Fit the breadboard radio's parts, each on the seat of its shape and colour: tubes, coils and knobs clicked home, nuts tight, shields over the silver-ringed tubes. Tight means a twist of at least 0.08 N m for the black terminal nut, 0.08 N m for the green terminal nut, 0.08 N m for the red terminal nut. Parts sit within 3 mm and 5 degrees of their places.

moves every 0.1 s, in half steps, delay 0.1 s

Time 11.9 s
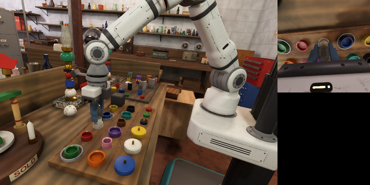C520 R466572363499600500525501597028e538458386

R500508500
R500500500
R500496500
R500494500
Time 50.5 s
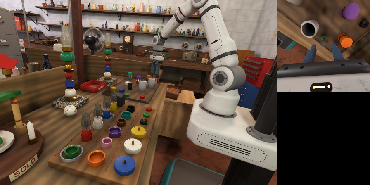C520 R534560518500600500451500587043e575447452

R500560500
R502562499
R500554500
R500540500
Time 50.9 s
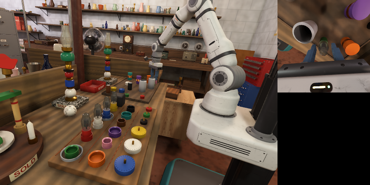C520 R534573518500600500451500587043e571452458

R500528500
R500514500
hold
hold
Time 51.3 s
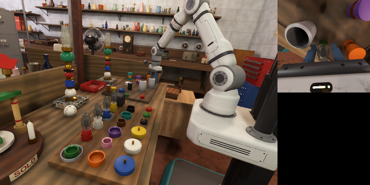C520 R534577518500600500451500587043e570454460

R500500500499500498460
R500500500499500498460
R500500500500500500460
R502498499500500500460
hold
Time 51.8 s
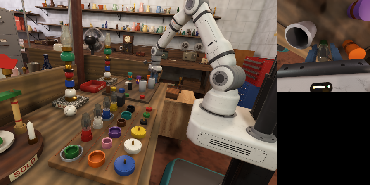C520 R534577518500600500451500587032e570454460

hold
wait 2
R500500500501500502512
hold
hold
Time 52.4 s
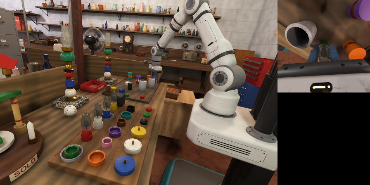C520 R534577518500600500451500587030e570454460

hold
R500492500
R500476500
R500454500
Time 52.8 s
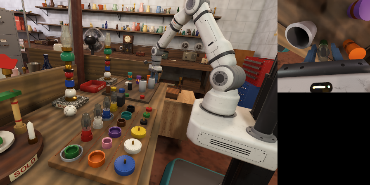C520 R534576518500600500451500587040e570454459

R500436500
R500432500
R500440500
R500456500499500498503
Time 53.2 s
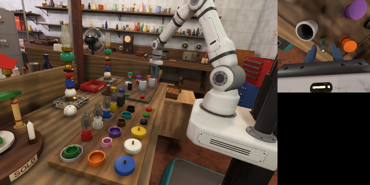C520 R534565518499600500451500587040e573449454

R499474498
R497486499
R500494500
hold
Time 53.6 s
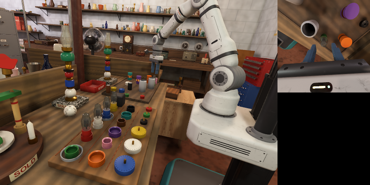C520 R534558518500600500451500587043e575447451

hold
hold
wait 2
R500514500
R501530502
